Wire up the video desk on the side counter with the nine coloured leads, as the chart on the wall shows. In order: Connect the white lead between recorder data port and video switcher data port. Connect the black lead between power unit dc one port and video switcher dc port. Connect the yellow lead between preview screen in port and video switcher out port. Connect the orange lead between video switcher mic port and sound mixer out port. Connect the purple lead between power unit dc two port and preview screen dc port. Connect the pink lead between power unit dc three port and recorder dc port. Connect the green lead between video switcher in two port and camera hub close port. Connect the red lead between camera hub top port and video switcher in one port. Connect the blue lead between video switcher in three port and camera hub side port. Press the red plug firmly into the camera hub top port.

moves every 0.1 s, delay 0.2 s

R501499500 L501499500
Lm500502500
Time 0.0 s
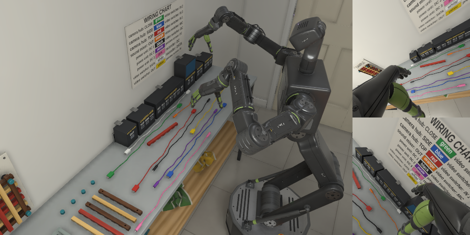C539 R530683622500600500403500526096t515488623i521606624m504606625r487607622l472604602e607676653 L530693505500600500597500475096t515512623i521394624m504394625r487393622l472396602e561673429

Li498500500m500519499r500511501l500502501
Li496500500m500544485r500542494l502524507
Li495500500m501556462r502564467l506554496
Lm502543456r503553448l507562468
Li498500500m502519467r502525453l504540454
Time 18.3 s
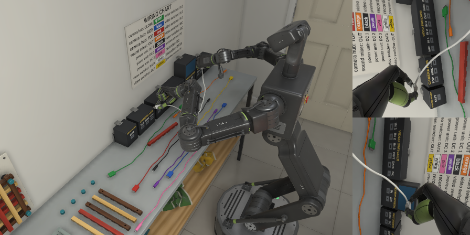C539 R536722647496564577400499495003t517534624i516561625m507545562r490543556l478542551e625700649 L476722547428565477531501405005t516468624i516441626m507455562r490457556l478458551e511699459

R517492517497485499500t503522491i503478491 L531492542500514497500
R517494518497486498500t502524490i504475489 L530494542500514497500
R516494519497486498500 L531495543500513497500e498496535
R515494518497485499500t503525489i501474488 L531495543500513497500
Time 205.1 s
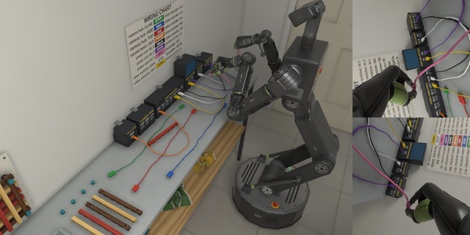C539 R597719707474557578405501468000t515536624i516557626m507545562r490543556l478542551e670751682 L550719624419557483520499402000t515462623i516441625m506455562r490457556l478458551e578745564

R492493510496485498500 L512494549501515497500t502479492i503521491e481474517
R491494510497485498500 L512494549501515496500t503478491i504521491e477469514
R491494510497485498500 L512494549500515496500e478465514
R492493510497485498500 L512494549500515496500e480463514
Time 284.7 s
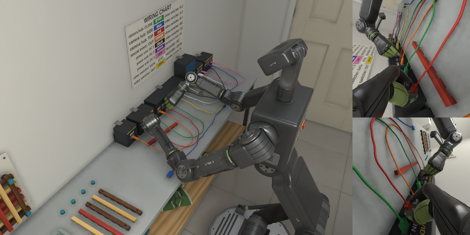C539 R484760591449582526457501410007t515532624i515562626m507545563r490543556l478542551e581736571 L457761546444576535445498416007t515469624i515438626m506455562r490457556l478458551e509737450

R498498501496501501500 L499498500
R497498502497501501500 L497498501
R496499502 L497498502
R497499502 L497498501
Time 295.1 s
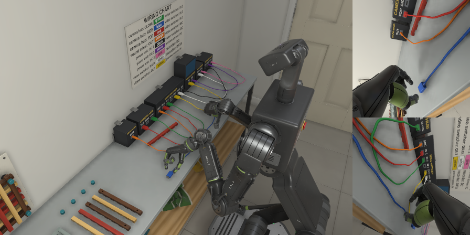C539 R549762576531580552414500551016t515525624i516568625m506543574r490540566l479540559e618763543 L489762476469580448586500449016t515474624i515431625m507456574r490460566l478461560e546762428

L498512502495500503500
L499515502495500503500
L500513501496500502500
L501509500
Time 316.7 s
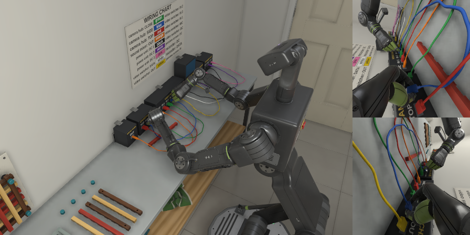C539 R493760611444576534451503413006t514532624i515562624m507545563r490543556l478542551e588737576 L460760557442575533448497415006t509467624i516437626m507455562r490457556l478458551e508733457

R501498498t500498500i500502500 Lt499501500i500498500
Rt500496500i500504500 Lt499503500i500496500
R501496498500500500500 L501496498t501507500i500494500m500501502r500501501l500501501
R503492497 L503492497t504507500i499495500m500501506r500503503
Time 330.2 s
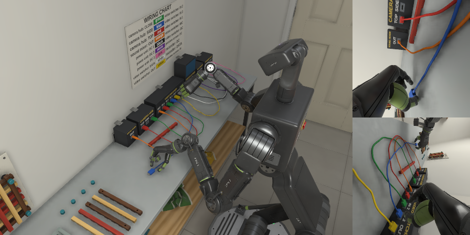C539 R507746603444576534451503413015t515526624i516568625m506543574r490540566l479539560e598742577 L471769486455575452578507438019t515478624i515431625m507456574r490460566l478461560e539760429

L494486489501499496500t499498500
L491490485501498494500
L492493487501498495500t499499500
L494496491501499497500
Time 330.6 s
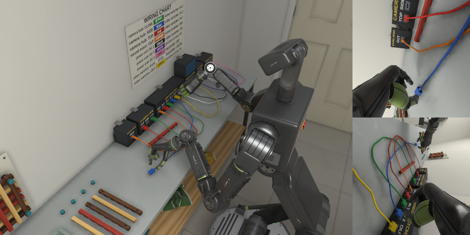C539 R507746603444576534451503413015t515526624i516568625m506543574r490540566l479539560e598742577 L469763483459577452579503439016t515475624i515431625m507456574r490460566l478461560e536758430

L498498495500499498500
hold
hold
hold
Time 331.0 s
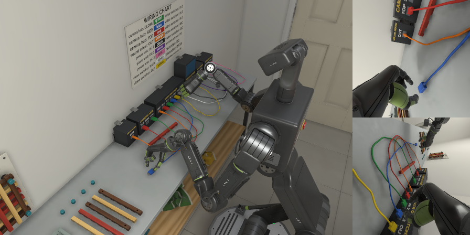C539 R506746603444576534451503413015t515526624i516568625m506543574r490540566l479539560e598742577 L466762479464580451580500440016t515475624i515431625m507456574r490460566l478461560e534758430

hold
hold
hold
L500500500
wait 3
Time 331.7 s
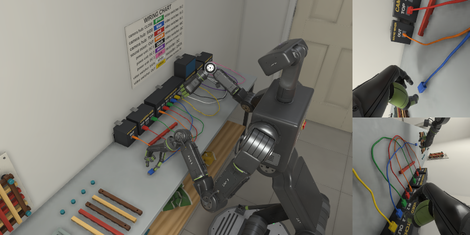C539 R507746603444576534451503413015t515526624i516568625m506543574r490540566l479539560e598742577 L466762480464580451580500441016t515475624i515431625m507456574r490460566l478461560e534758430

L501502500498501502500
L501506501497503503500
L501511501496503504500
L501514501495503504500
L501512500
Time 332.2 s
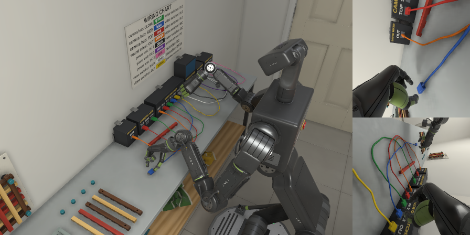C539 R507746603444576534451503413015t515526624i516568625m506543574r490540566l479539560e598742577 L466764480460577450579500438016t515475624i515431625m507456574r490460566l478461560e535758429

L500509500499501501500
L500506500
L501504499
hold
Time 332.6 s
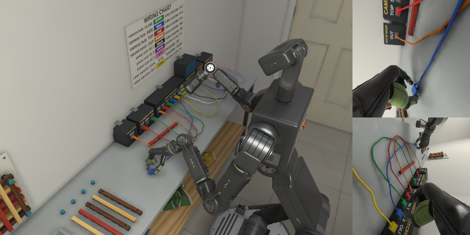C539 R507746603444576534451503413015t515526624i516568625m506543574r490540566l479539560e598742577 L466769481457573448577500437016t515475624i515431625m507456574r490460566l478461560e537759427

hold
Lt501500500i500501500
hold
Lt501496500i500505500
hold
L500500499i501506500
Lt501496500i501507500
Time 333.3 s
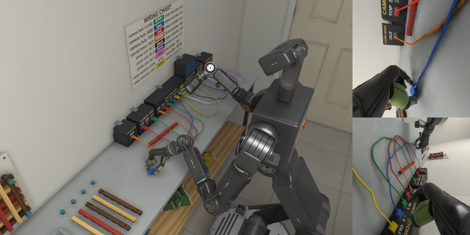C539 R507746603444576534451503413015t515526624i516568625m506543574r490540566l479539560e598742577 L466770481456573448577500436015t514474624i515432625m507456574r490460566l478461560e537759427

Lt501496500i501507500
Li501507499
Lt501497499i501508498
L501501498t502486496i503517494m500500498r500499498l501500498
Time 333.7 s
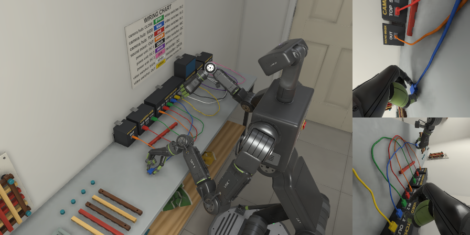C539 R507746603444576534451503413015t515526624i516568625m506543574r490540566l479539560e598742577 L466770481456573448577501436009t515470624i515436626m507456574r490460566l478461560e537759427

Lt503476491i505526489m500500497r500500497
Lt503472489i505528487l501500497
Li505528488m500500497r500500497
Lm500500497r500500497l501500498
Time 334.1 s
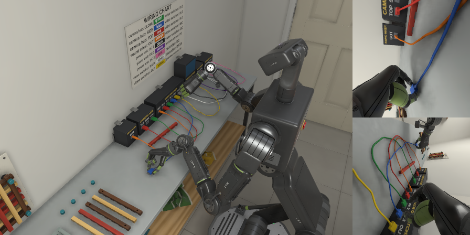C539 R507746603444576534451503413015t515526624i516568625m506543574r490540566l479539560e598742577 L466770481456573448577501436007t515469624i515439625m507456572r490460564l479460558e537759427

Lm500500497r500500497l500500498
Lm500500497r500500497l500500498
hold
Lt504473489m500500497r500499497l500499498
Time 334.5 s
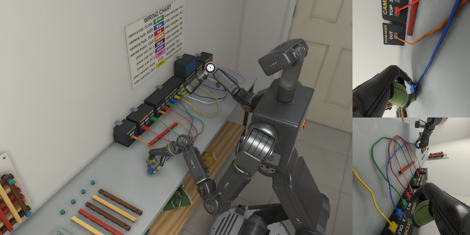C539 R507746603444576534451503413015t515526624i516568625m506543574r490540566l479539560e598742577 L466769481456573448577501436006t515468624i516439626m507456568r490460560l479460555e537759427

hold
Lm500500497l500499498
hold
L501501499m500499498r499499499l500499498
L501498499
L501494499
L501483499t504477491i504525489m500500499r500499499
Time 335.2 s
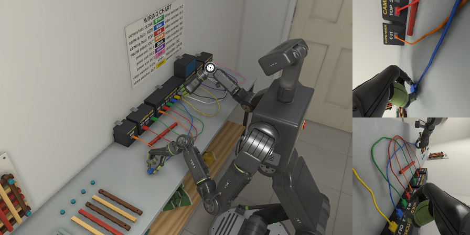C539 R507746603444576534451503413015t515526624i516568625m506543574r490540566l479539560e598742577 L466769481456573448577501436006t515468624i516439626m507456564r490459557l478459552e537759427

L501472499500501500500t503485495i502517494
L501462499500505500500t502488497i502513496r500499499e483492504
L501455500500508500500e478490503
L502455502500511500500
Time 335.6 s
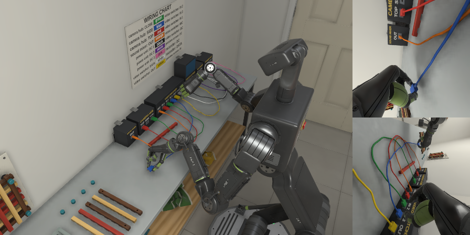C539 R506746603444576534451503413015t515526624i516568625m506543574r490540566l479539560e598742577 L466761481456573448576500435007t516469624i515439626m507455563r490458556l478458551e533757428

L503460506500514499500t501485495i502515495r500499500
L505470512500517499500t501487496i502513496
L506480517500517499500
L507487522500517499500
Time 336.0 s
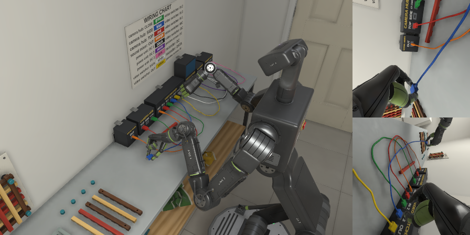C539 R507746603444576534451503413015t515526624i516568625m506543574r490540566l479539560e598742577 L467743483447573458563500422007t516469624i515439626m507455563r490457556l478458551e524753430

L507492526501518500500
L507495527501518500500
L507494527500518499500t501484495i503516494
L508494528500518498500t501486496i503515495
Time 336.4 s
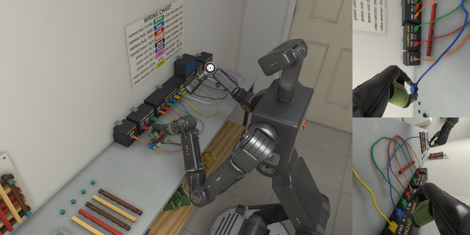C539 R507746603444576534451503413015t515526624i516568625m506543574r490540566l479539560e598742577 L469738494438574473539499408007t516469624i515438626m507455563r490457556l478458551e522751433

L508493531501517497500t501487496i502513496
L508493533501517496500
L508493535500517495500t501486495i502515495
L509493536500517495500t501483495i503518494
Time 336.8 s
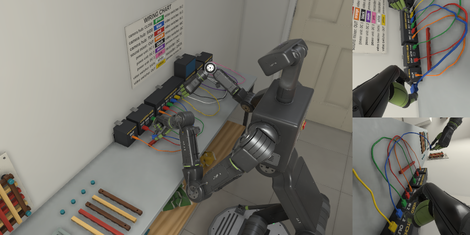C539 R507746603444576534451503413015t515526624i516568625m506543574r490540566l479539560e598742577 L472736508436576490514498401007t516469624i516438626m507455563r490457556l478458551e518748439

L509492537500517495500t501480493i503520492
L509492537500517494500t502478492i504523491e485481519
L508492537500517494500t503475490i505525489e479474513
L506494534500517496500t503472489i505527488e481475511
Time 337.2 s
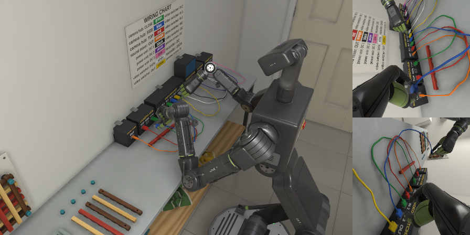C539 R507746603444576534451503413015t515526624i516568625m506543574r490540566l479539560e598742577 L476734526442581505488497401007t515469624i515439626m507455562r490457556l478458551e512741449

L504498532501516497500i503528487e485479510
L500506528502515500500e490486504
L494515522504513504500t504473489e497496500
L488525515505511506500
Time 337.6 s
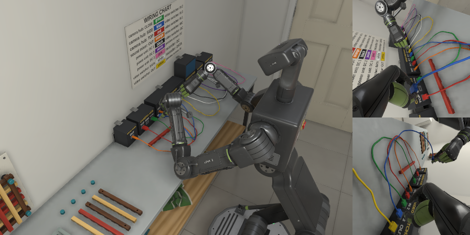C539 R507746603444576534451503413015t515526624i516568625m506543574r490540566l479539560e598742577 L479732540449584516466497406007t515468624i515439626m507455562r490457556l478458551e506733452

L484532510505508507500
L482534508504505506500
L483533508503503504500
L486528508502502502500
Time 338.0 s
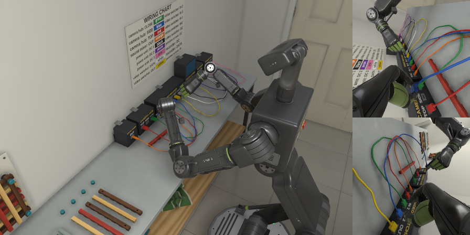C539 R507746603444576534451503413015t515526624i516568625m506543574r490540566l479539560e598742577 L473744549446578530450499413006t515468624i517439626m507455562r490457556l478458551e507735451

L488522507
L492515504
L495509501t504480493i502521492
L498504500t504483494i501518493
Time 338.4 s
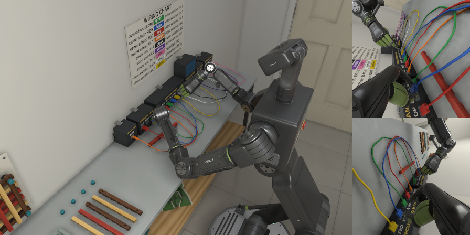C539 R507746603444576534451503413015t515526624i516568625m506543574r490540566l479539560e598742577 L467755553445577533448500415006t515468624i517439626m507455562r490457556l478458551e509736453

L500500499t504488497i500513496
hold
Lt502487496
Lt500487496
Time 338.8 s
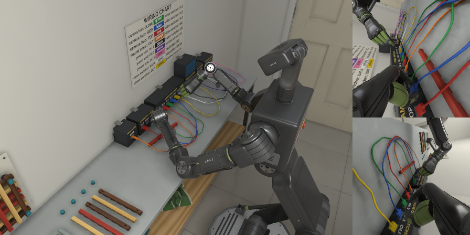C539 R507746603444576534451503413015t515526624i516568625m506543574r490540566l479539560e598742577 L466758554445576533448500415007t517469624i515439626m507455562r490457556l478458551e509736453

hold
hold
hold
hold
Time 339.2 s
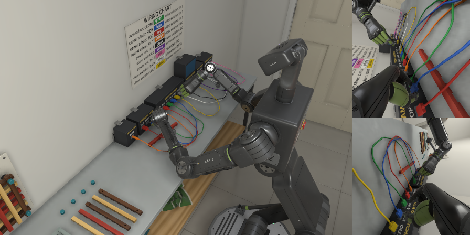C539 R507746603444576534451503413015t515526624i516568625m506543574r490540566l479539560e598742577 L466758554445576533448500414007t517469624i515438626m507455562r490457556l478458551e509736453

hold
L501498499
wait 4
Lt499488496
hold
hold
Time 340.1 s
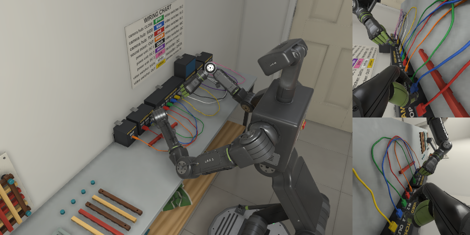C539 R507746603444576534451503413015t515526624i516568625m506543574r490540566l479539560e598742577 L466758554445576533448500414007t517469624i515438626m507455562r490457556l478458551e509736453

hold
hold
hold
hold
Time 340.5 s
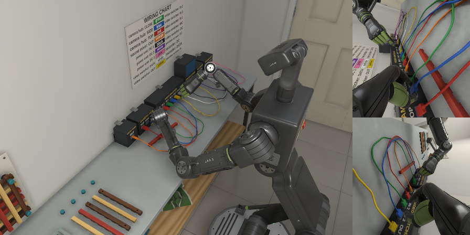C539 R507746603444576534451503413015t515526624i516568625m506543574r490540566l479539560e598742577 L466758554445576533448500414007t515469624i515438626m507455562r490457556l478458551e509736453

hold
L499500499
L497502500499501500500
L496503502498503500500
L495504502497503499500
L495504502498502499500
